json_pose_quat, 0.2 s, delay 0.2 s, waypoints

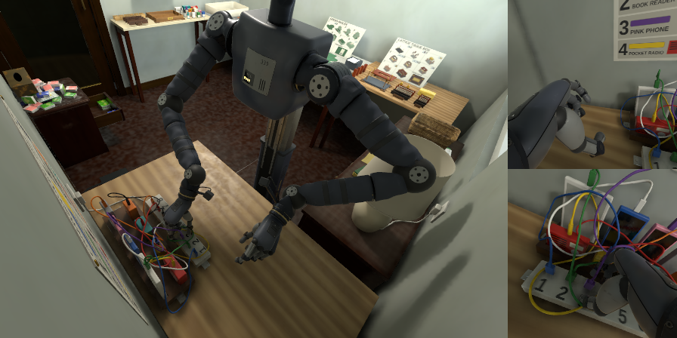R 518 92 52, 7 32 -95, 100 -5 6, 23, tips 15 22 124, 15 75 125, 6 44 73, -10 40 64, -21 39 59. L 465 312 201, 57 -32 -75, -77 -53 -36, 39, tips 15 -9 116, 15 -84 116, 6 -44 74, -10 -40 66, -22 -39 59. Base. Camera 708 497 856, -56 -42 -72, -69 71 12
{"right": {"position": [0.518, 0.092, 0.052], "rotation": [0.090, -0.711, -0.684, -0.138], "gripper": 0.023, "thumb": [0.015, 0.022, 0.124], "index": [0.015, 0.075, 0.125], "middle": [0.006, 0.044, 0.073], "ring": [-0.010, 0.040, 0.064], "little": [-0.021, 0.039, 0.059]}, "left": {"position": [0.465, 0.312, 0.201], "rotation": [0.010, -0.801, 0.486, -0.350], "gripper": 0.039, "thumb": [0.015, -0.009, 0.116], "index": [0.015, -0.084, 0.116], "middle": [0.006, -0.044, 0.074], "ring": [-0.010, -0.040, 0.066], "little": [-0.022, -0.039, 0.059]}, "base": [0.000, 0.000, 0.000]}

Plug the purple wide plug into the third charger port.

{"right": {"position": [0.511, 0.085, 0.071], "rotation": [0.091, -0.710, -0.684, -0.139], "gripper": 0.024, "thumb": [0.016, 0.022, 0.124], "index": [0.015, 0.078, 0.125], "middle": [0.006, 0.044, 0.074], "ring": [-0.010, 0.040, 0.069]}, "left": {"position": [0.465, 0.323, 0.211], "rotation": [0.009, -0.801, 0.486, -0.350], "gripper": 0.040, "index": [0.014, -0.084, 0.117], "little": [-0.021, -0.039, 0.059]}, "base": [0.000, 0.000, -0.001]}
